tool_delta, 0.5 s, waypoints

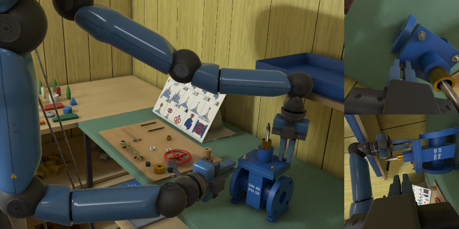R 161 505 920, 69 0 72, 0 100 0, 7. L 347 538 1046, -3 100 2, -91 -3 40, 12. Base. Camera 1497, 1 37 93, 100 -2 0

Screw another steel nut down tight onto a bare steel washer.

R500500500500500500502 L500501500499500570489 B500500500
